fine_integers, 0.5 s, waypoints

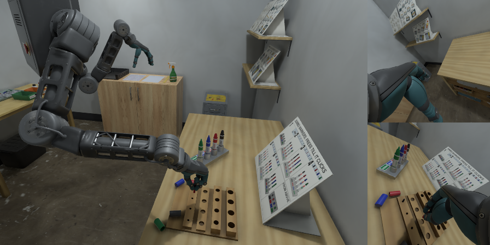R 225 -620 127, 1 -1 -100, 97 -25 1, 0, tips 15 41 124, 24 55 125, 6 51 125, -10 41 63. L 454 70 420, 0 0 -100, -100 0 0, 96, tips 15 12 123, 21 -106 124, 4 -106 125, -13 -107 122. Camera -189 -1026 669, 59 67 -44, 76 -65 2
22542,-61974,12699,24684,19215,-16,0,1515,4077,12411,2416,5472,12541,610,5079,12478,-1007,4091,6286,45424,6984,42046,22210,-22214,-5,9600,1506,1201,12308,2110,-10567,12423,397,-10620,12530,-1255,-10689,12155

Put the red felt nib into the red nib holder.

38565,-53028,18562,20903,23051,310,0,1499,4301,12338,2355,5395,12445,605,5021,12454,-1006,4048,6291,45435,6979,42056,22223,-22201,-1,9600,1506,1201,12308,2110,-10567,12423,397,-10620,12530,-1255,-10689,12155
